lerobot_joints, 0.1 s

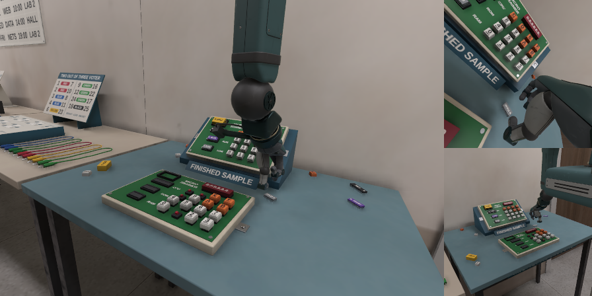R joints 13 71 108 -36 -13, 538 -105 40, -1 -14 -99, 100 -5 0, 26, tips 16 18 107, 16 75 108, 6 43 74. Torso joints 842. Base. Camera 63 -249 272, 82 50 -29, 53 -85 5
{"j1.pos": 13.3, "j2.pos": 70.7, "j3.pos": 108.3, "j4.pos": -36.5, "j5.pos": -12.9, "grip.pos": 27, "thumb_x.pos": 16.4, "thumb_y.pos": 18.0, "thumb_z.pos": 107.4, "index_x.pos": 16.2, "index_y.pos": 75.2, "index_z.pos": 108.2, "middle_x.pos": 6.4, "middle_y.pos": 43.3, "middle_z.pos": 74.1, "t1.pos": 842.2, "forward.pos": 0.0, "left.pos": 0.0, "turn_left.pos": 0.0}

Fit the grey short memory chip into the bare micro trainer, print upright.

{"j1.pos": 13.5, "j2.pos": 73.2, "j3.pos": 105.2, "j4.pos": -36.2, "j5.pos": -13.3, "grip.pos": 29, "thumb_x.pos": 15.9, "thumb_y.pos": 17.6, "thumb_z.pos": 107.0, "index_x.pos": 15.7, "index_y.pos": 76.1, "index_z.pos": 107.9, "middle_x.pos": 6.4, "middle_y.pos": 43.3, "middle_z.pos": 74.2, "t1.pos": 842.3, "forward.pos": 0.0, "left.pos": 0.0, "turn_left.pos": 0.0}
